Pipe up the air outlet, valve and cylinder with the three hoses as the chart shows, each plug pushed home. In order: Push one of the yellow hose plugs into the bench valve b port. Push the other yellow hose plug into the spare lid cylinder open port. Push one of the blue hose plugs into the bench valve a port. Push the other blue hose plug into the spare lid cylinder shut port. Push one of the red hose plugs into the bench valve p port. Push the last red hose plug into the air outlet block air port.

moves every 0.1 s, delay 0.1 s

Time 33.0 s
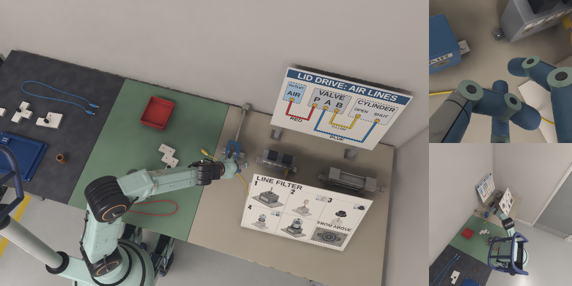C566 R520821368557572540545514412026t500528603i515509647m485508647e420728309

R471506506501487521500
R472504507501486521500
R474502507501486520500
R476500508500485520500
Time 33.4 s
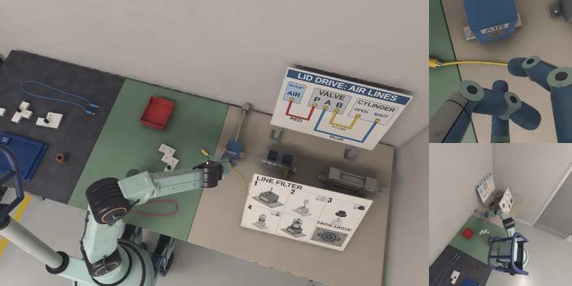C566 R506823370525584549554530421026t500528603i515509647m485508647e421728309

R479499509500484520500
R483499511499484519500
R485500513497483518500
R488503517495484515500
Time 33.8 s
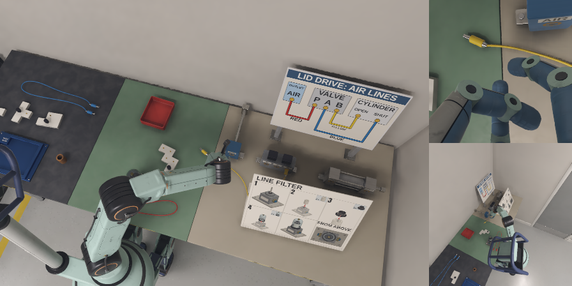C566 R494823375485586549560547436026t500528603i515509647m485508647e433735313

R493508520494486510500
R495511518496489505500
R497512512498494502500
R498507506
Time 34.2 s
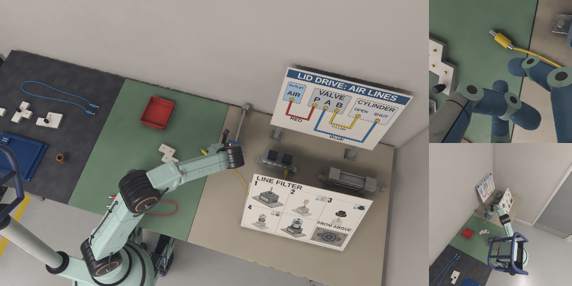C566 R490826382466586538566550444026t500528603i515509647m485508647e440743320

R500502502
R500500500500500500500
R500500500
R500501501
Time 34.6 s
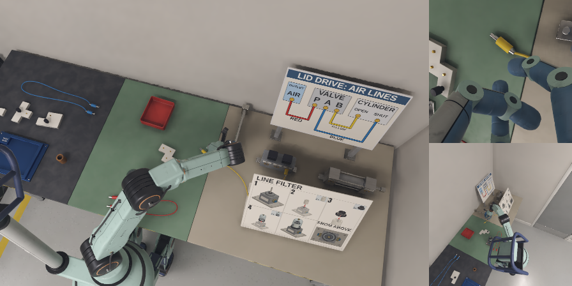C566 R490827383466586537566550444026t500528603i515509647m485508647e441744320

R497507504
R494515507
R492522509
R492526509
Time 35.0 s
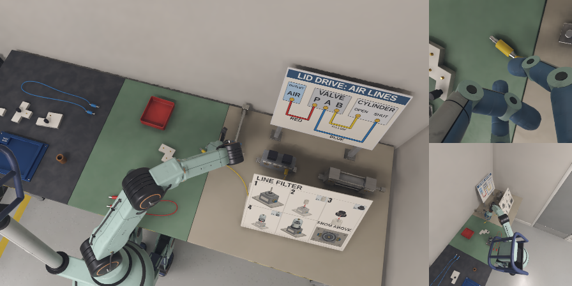C566 R489831385466586537566550444026t500528603i515509647m485508647e441744321

R494527507
R496528505
R498524502
R499519500
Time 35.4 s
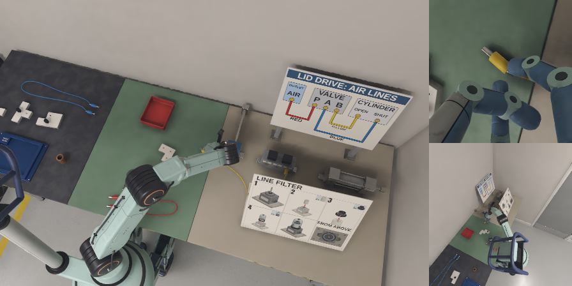C566 R486843388465586537566550444026t500528603i515509647m485508647e443748325

R500513500
R499513501i501505502m498507503
Ri502511504m495513505
Ri502517505m496520506
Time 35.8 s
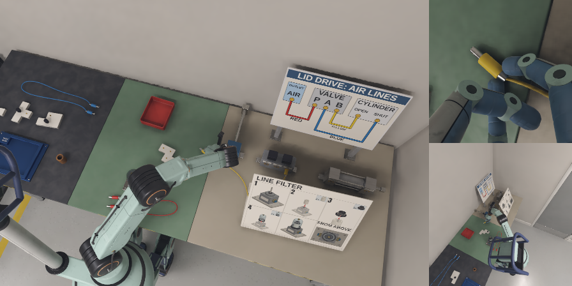C566 R487847388466586537566550444021t500528603i514502644m487501643e444750326

Ri502520505m494522506
Rt500500499i503521505m493523506
Ri489507501m508510502
Ri481497491m520498491
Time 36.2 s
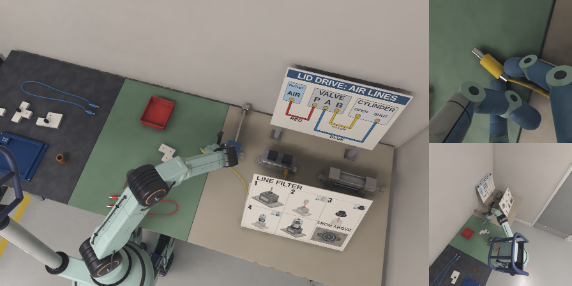C566 R486846388466586538566550444022t500528602i514505644m487504644e444749326

hold
Rt500500501
hold
hold
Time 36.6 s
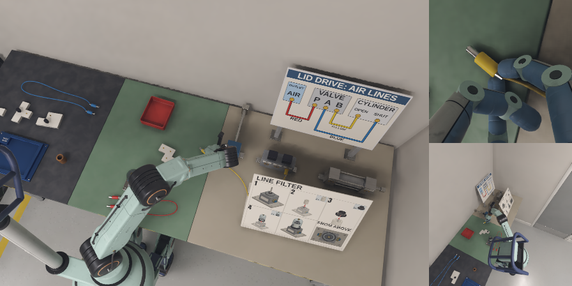C566 R487847388466586537566550444016t500528602i511500642m492500641e444750326

hold
Rt500500498
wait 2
R495497503500501500500
R491485505501503500500
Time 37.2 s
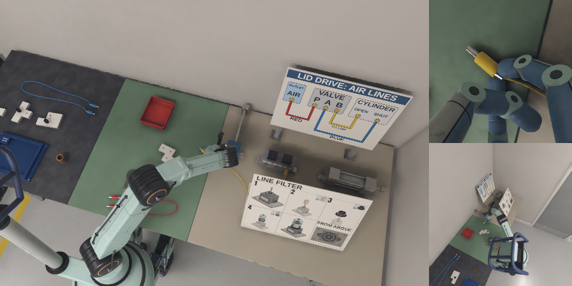C566 R487847388466586537566550444016t500528601i511500642m492500641e444750326

R486471507504506500500t500500501i484500492m516500492
R481462508506508501500t500500502i483497492m517498491
R481457508507510501500i483497491m518498490
R484455506507511501500i482497491
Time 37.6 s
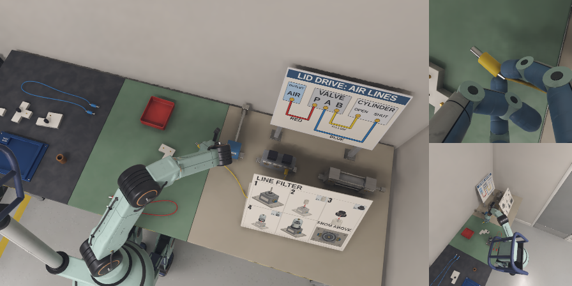C566 R481836391469584544561553441016t500528602i511503644m492503643e436742322

R490453504507511500500
R495452502506511500500t500500498
R499452501506510500500
R502451500506509499500
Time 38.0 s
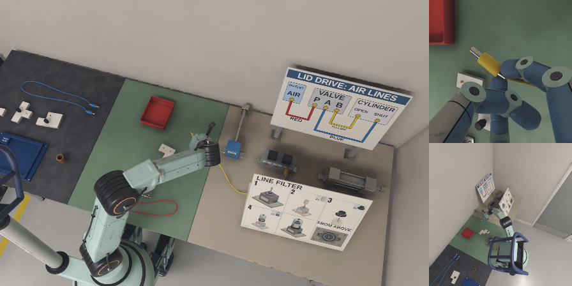C566 R476816393478579557551559437016t500528602i511503644m492503643e423731314

R503450500506509498500
R502450501506510498500
R499453502507511499500
R497453503508511499500
